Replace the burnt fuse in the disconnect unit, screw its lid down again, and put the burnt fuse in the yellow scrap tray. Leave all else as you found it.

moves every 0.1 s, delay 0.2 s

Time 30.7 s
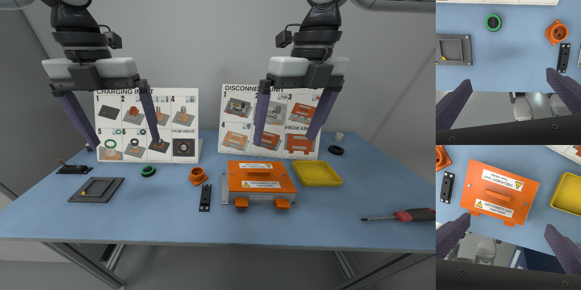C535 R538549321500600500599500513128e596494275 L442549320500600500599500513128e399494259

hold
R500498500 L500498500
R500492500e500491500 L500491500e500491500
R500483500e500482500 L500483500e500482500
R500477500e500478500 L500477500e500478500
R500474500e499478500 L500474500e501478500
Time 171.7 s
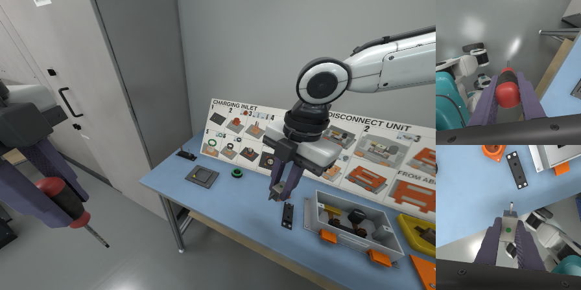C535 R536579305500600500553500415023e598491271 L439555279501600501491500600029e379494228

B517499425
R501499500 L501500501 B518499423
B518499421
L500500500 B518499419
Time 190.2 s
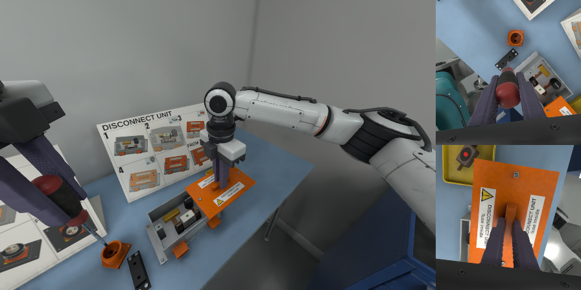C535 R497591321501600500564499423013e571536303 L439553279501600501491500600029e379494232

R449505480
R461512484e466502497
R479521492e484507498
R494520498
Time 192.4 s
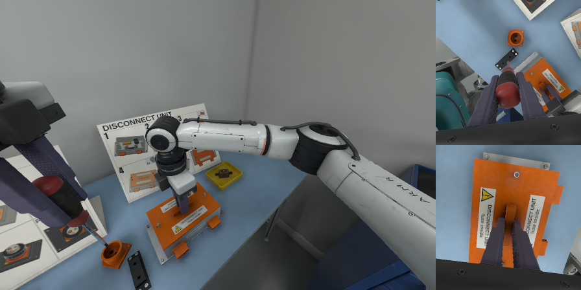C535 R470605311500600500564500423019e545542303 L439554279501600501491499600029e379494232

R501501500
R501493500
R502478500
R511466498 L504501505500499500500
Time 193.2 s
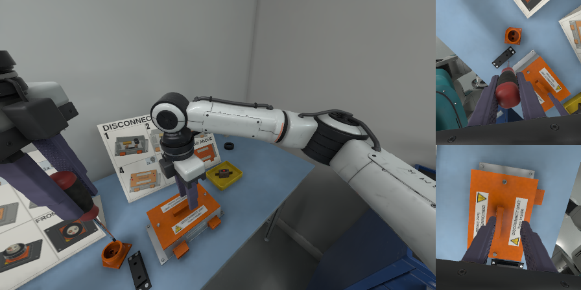C535 R478591309500600500564501423042e551537304 L442555283501600500488500599029e382493235

R557492491e556492491 L526516532501492499500
R557493490e555488486 L519519523501494499500
R557492490e556491481 L509521511
R557491490e552497478 L502516503
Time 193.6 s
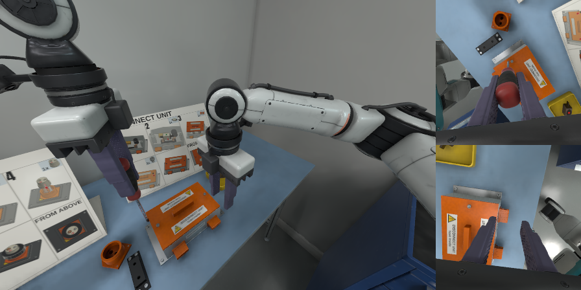C535 R503586305499600501564501423042e574532302 L454560296501600500475500597029e394488248

R557492490e551503474 L500508500
R551493491e544502473
R541495493
R526496496
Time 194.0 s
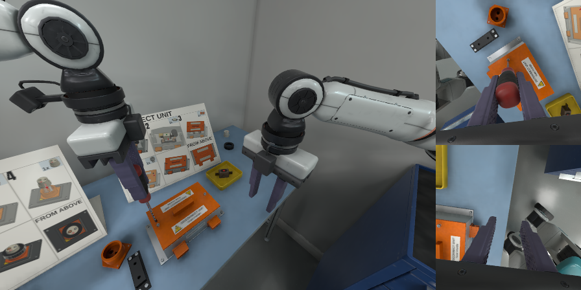C535 R528582301499600501564501423042e598531291 L455566298502600500474500597029e396490251

R511499498
hold
hold
hold
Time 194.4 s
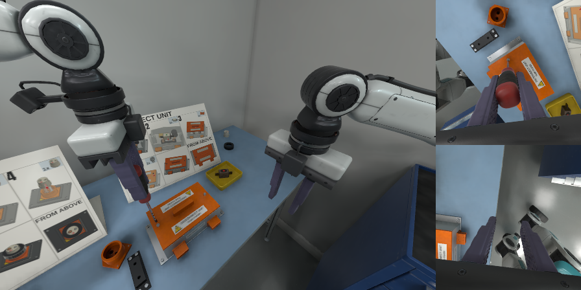C535 R537581299500600500564501423042e609532284 L455567298501600500474500597029e395490252

L500504500
L500508500
L499508500
L499506500
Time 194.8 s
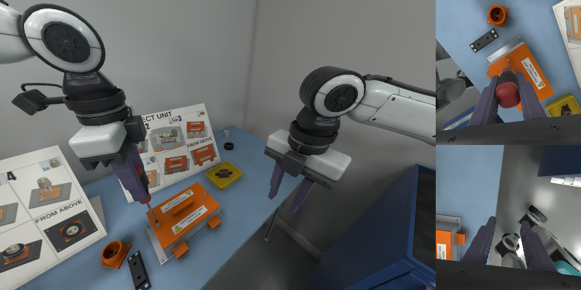C535 R537581299500600500564500423042e608532284 L455568298501600501474500597029e395490252

L500506500
L500505500
L500503500
hold
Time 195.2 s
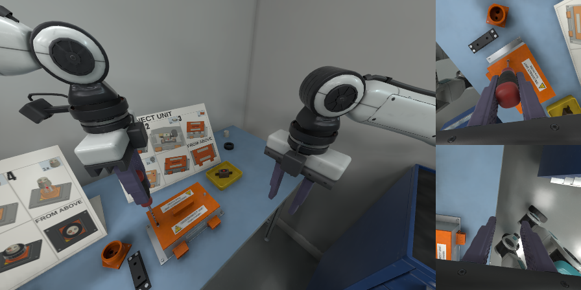C535 R537581299500600500564500423042e608532284 L455570298502600500474500597029e395491253

hold
L500504500500524500500
L500504500500549500500e493514508
L499504500500558500500e493516508
L499504500500559500500e493517509
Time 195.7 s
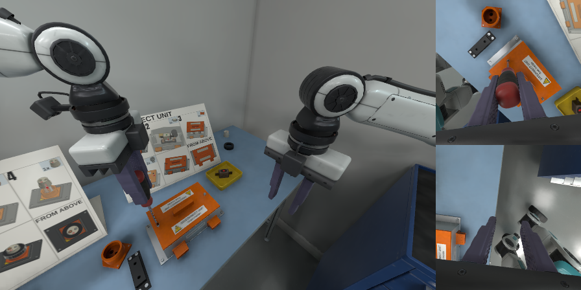C535 R537581299500600500564500423042e608532284 L455570298501600500499500600029e394492254

L499504501500559500500e494516510
L499504501500559500500e495515509
L499504501500559500500e496515508
L499504500500559500500e497514508
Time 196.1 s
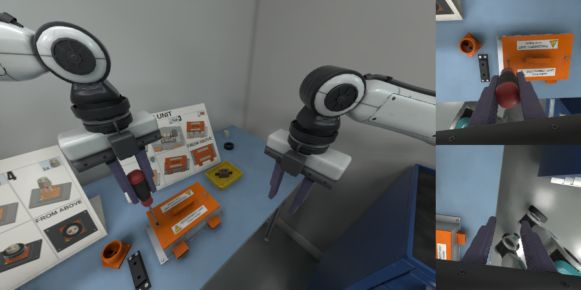C535 R537581299500600500564500423042e608532284 L455570298501600499577500563029e392499257

L500503501500559500500e497513508
L500503500500559500500
L500503500500559500500
L500503500500559500500e498512505
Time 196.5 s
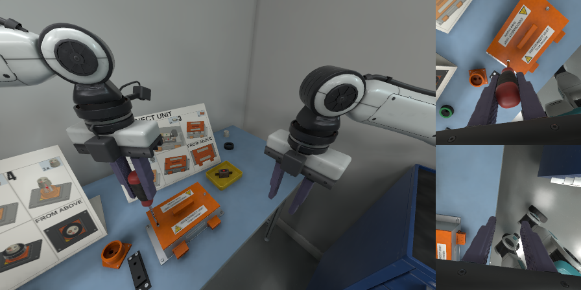C535 R537581299500600500564500423042e608532284 L455571298500600498598500479029e391505261

L500503500500558500500
L500503500500558500500e498511505
L500503501500559500500
L500503500500559500500
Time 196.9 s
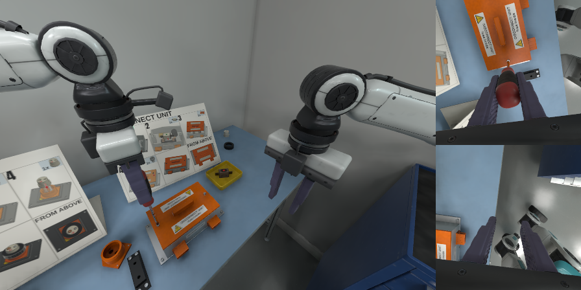C535 R537581299500600500564500423042e608532284 L455570298498600499545500411029e390510264

L500503500500559500500e497511503
L499503500500559500500
L499503500499559500500
L499503500499559500500e498512503
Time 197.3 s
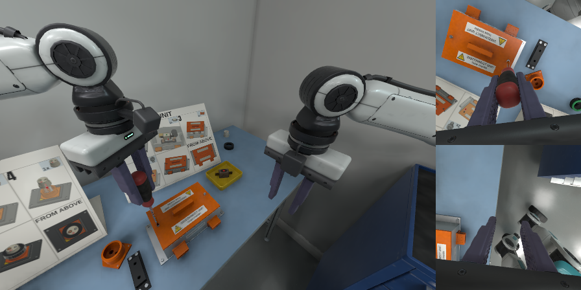C535 R537581299500600500564500423042e608532284 L455571298498600501458500409029e389514266

L500503500500559500500
L500503500500555500500e498510502
L499503500500534500500
hold
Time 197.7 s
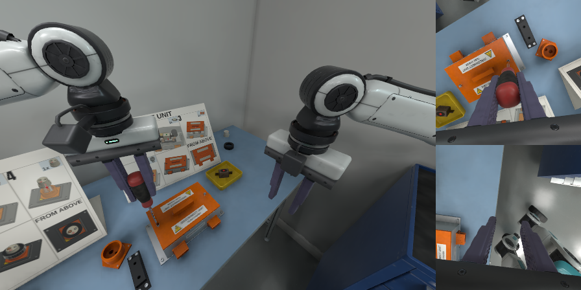C535 R537581299500600500564500423042e608532284 L455571298499600502403500475029e388519267

L500503500500502500500
hold
L500502500
L500499501
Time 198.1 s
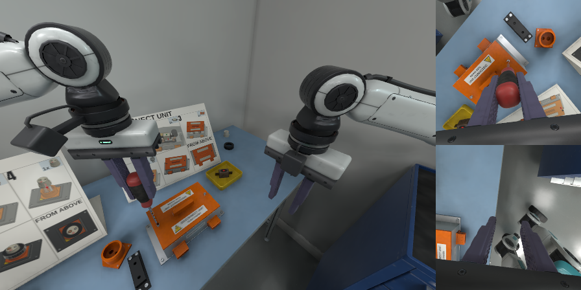C535 R537581299500600500564500423042e608532284 L455571298500600502400500495029e388521267

L500496501499496500500
L500496500499475500500
L500498500500453500500e500489496
L500499500501444500500
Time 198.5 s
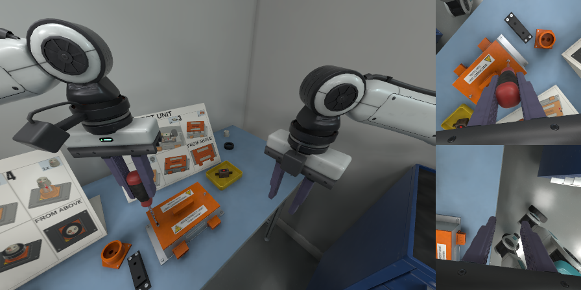C535 R537581299500600500564500423042e608532284 L455570298500600501401500487029e389520267

L500499500500442500500
R500500500 L500500500500442500500e501489496
L500500500500442500500
L500500499500442500500
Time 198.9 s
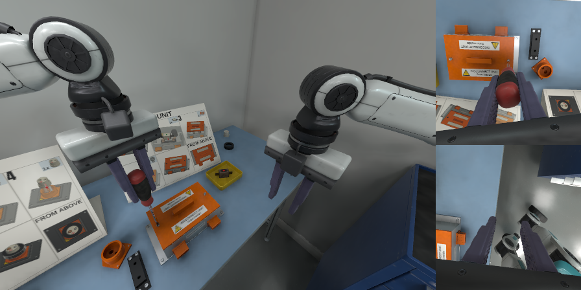C535 R537581299500600500564500423042e608532284 L455569298499600501445500417029e389516266

L500500500500442500500e501488495
L500500500500442500500
L500499499500442500500
L500500499500442499500e501488493
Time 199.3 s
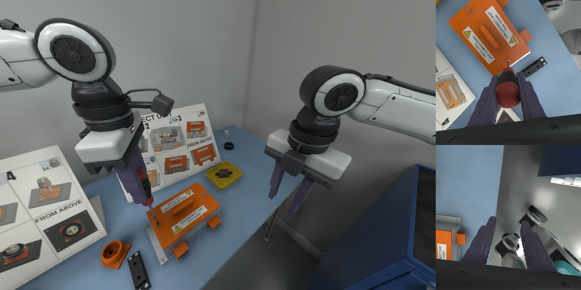C535 R537581299500600500564500423042e608532284 L455570298498600500530500405029e390511264

L500500500500442499500
L500499500500442500500
L500499500500442500500e503487493
L501500500500442500500
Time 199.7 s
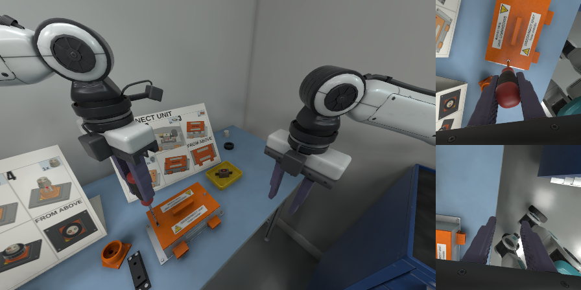C535 R537581299500600500564500423042e608532284 L455570298499600499593500464029e390506261

L501500500500442500500e503487492
L500500500500442499500
L500499500500442499500e503486491
L500499500500442500500
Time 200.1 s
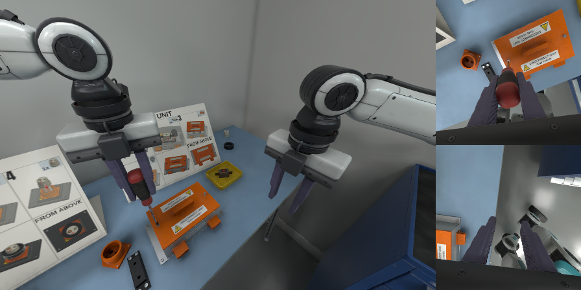C535 R537581299500600500564500423042e608532284 L455569298500600499587501550029e392500258

L501500500500442500500
L500500501500442500500e508484490
L500500500500446500500
L500502500500467500500
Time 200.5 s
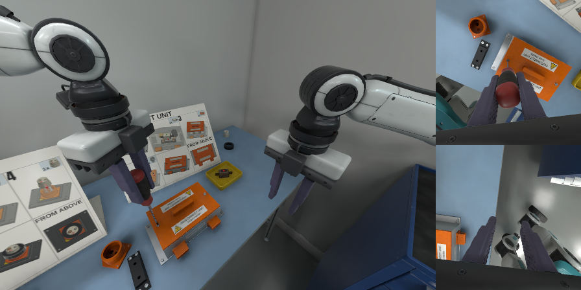C535 R537581299500600500564500423042e608532284 L455570298501600499515500599029e393495255

L500506500500493500500
L500505500500523500500
L500504500500548500500e492513508
L499503500500558500500e492515508
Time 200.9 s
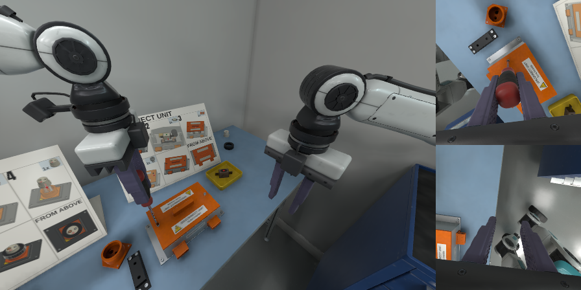C535 R537581299500600500564500423042e608532284 L455570298501600500482500598029e396491253

L499503500500559500500
L499503501500559500500
L499503501500559500500e495514508
L499503501500559500500
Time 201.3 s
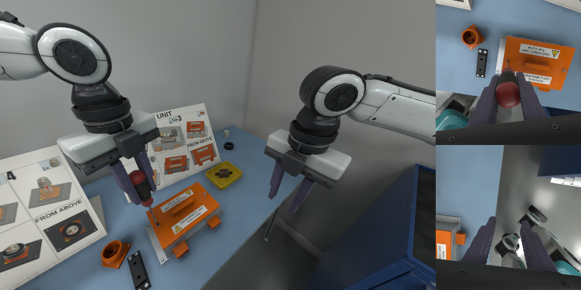C535 R537581299500600500564500423042e608532284 L455571298501600499562500578029e393497256

L499503501500559500500
L499503501500559500500e496513507
L499503501500559500500
L500503501501559500500
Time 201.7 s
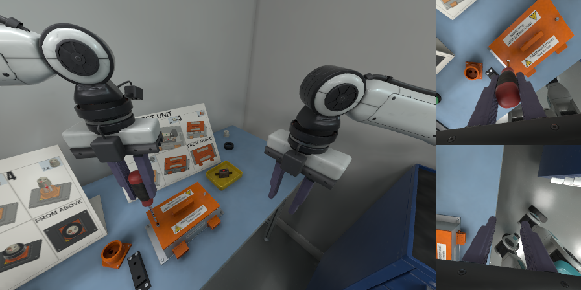C535 R537581299500600500564500423042e608532284 L455571298500600498600500500029e391503260

L500503501501559500500e497512505
L500503501500559499500
L500503501500559499500
L500503501500559500500e497512504
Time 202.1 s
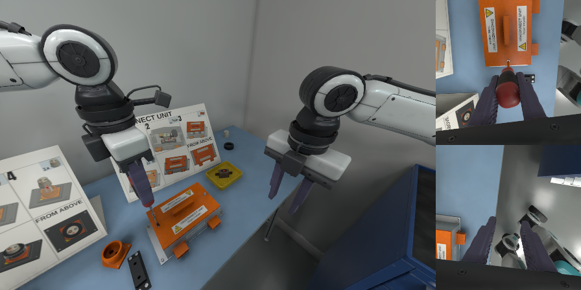C535 R537581299500600500564500423042e608532284 L455571298498600499563500422029e390508263

L500503500500559500500
L500503500500559499500e497512503
L500503500500559499500
L500503500500559499500e497513503
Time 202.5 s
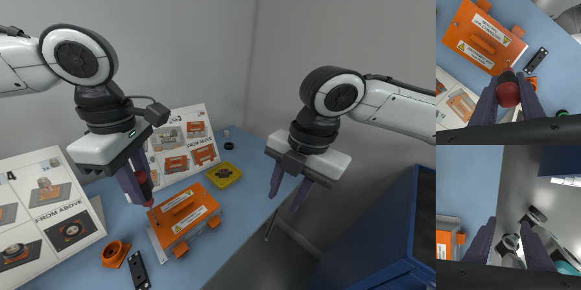C535 R537581299500600500564500423042e608532284 L455571298498600500479500402029e390513265

L500503500500559499500
L500503500500559500500e497511502
L500502500499555500500
L500499501499535500500
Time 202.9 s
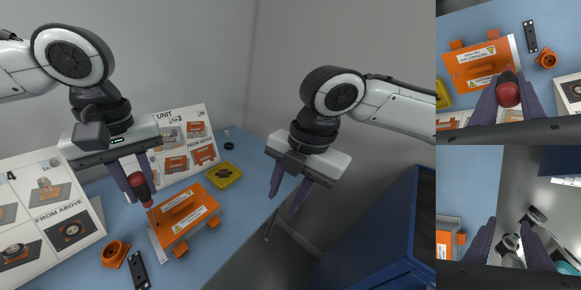C535 R537581299500600500564500423042e608532284 L455571298499600502411500455029e389518266

L499496501500508499500
L499496500500477499500
L500498500500454500500e501489497
L500500500500444500500
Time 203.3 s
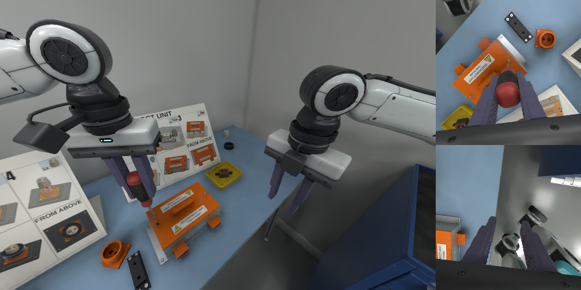C535 R537581299500600500564500423042e608532284 L455570298500600502401500487029e388520267

L500500500500442500500e502488496
L499500500499442500500
L500499500500442500500
L500499499500442500500e502487495
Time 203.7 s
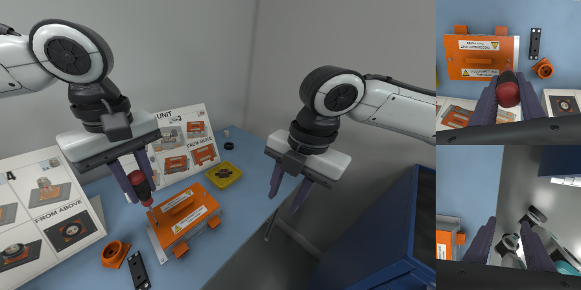C535 R537581299500600500564500423042e608532284 L455570298499600501444500417029e389515265

L500500499500442500500
L500500500500442500500
L501500500500442500500e502488495
L501499500500442500500
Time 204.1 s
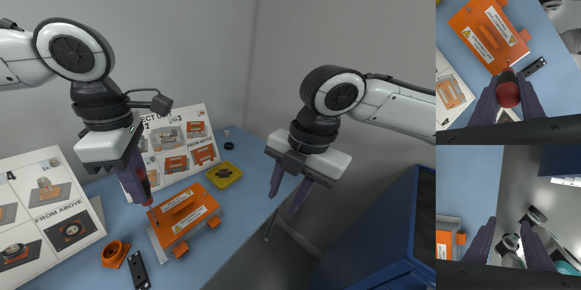C535 R537581299500600500564500423042e608532284 L455570298498600500530500405029e390510264

L500499500500442500500e502488494
L500500499500442499500
L500500500500442499500e502488492
L500500500500442500500
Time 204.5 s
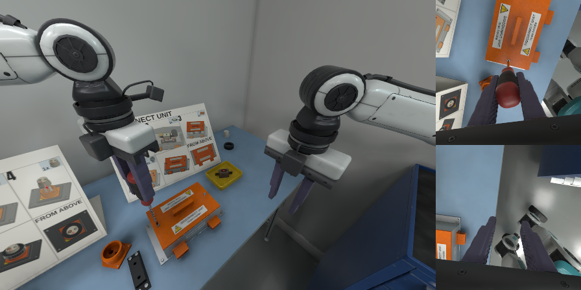C535 R537581299500600500564500423042e608532284 L455570298499600499593500463029e391505261

L501499500500442500500
L501499500500442500500e504486492
L500500500500442500500
R500500500 L500500500500442500500e505485491
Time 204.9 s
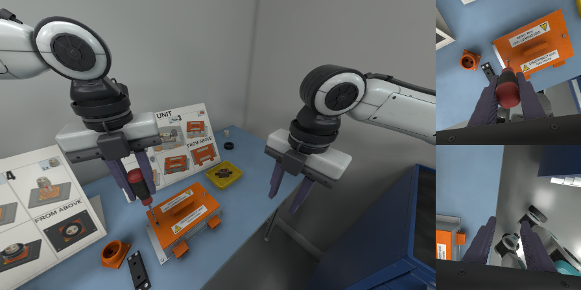C535 R537581299500600500564500423042e608532284 L455569298500600499587500550029e392500258

L500500500500442499500
L500499501500442500500e507484490
L500500500500446500500
L500500500501467500500
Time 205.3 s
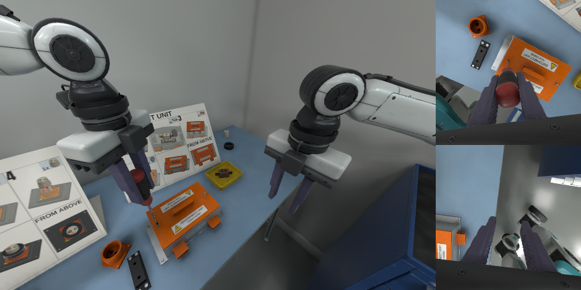C535 R537581299500600500564500423042e608532284 L455570298502600500515500599029e394494254

L500500500501489500500
L500499500500498500500
hold
L500500500
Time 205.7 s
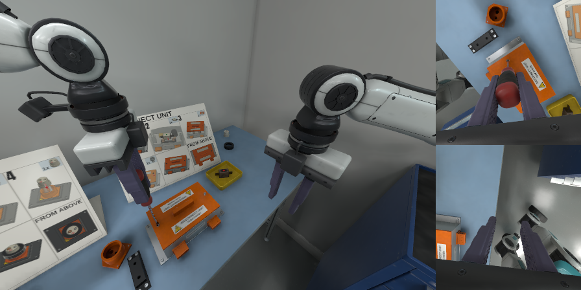C535 R537581299500600500564500423042e608532284 L455570298501600501475500597029e396490252

L500504500
L500506500500504500500
L500504500500525500500e497506505
L500503500500547500500e494512508
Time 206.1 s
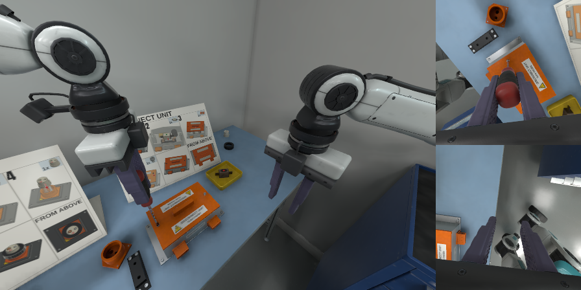C535 R537581299500600500564500423042e608532284 L455570298501600501475500597029e396490252

L499503500500557500500
L499503501500558500500
L499503501500558500500e494516509
L499503501500559500500
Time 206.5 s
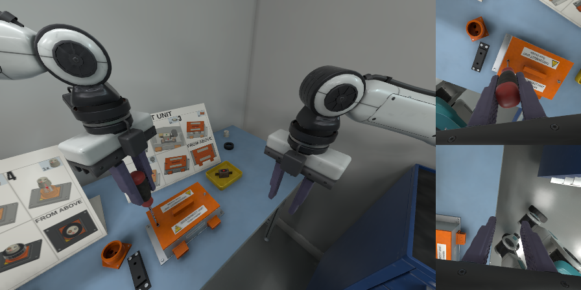C535 R537581299500600500564500423042e608532284 L455571298501600500543500590029e394494255

L499503501500559500500e496514508
L499503501500559500500
L499503501501559500500e496513507
L499503501501559500500
